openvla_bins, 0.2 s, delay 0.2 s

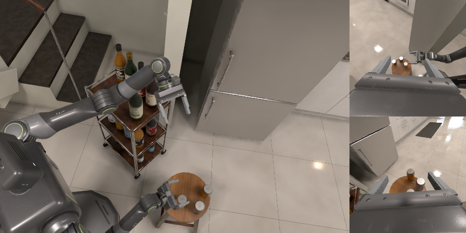R 34 388 1225, 75 -4 67, 43 79 -44, 110. L 9 -3 966, 31 92 23, -87 38 -33, 92. Camera 2060, 10 -52 -85

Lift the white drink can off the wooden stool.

126 135 140 128 128 128 255 126 136 140 128 128 128 213
